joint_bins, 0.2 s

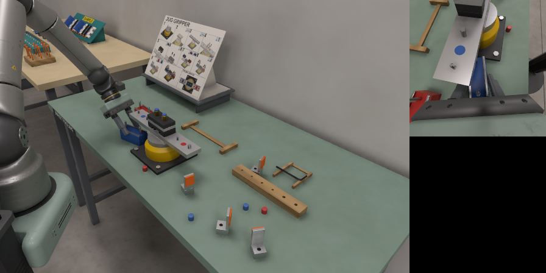R joints -14 45 -27 110 -19 45 128, 455 -176 846, -30 -49 -82, -85 53 0, 45. Torso joints 511. Base. Camera -528 -466 1433, 85 2 -53, 2 -100 0

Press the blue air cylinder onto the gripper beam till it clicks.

128 128 128 128 128 128 128 82 128 128 128 128
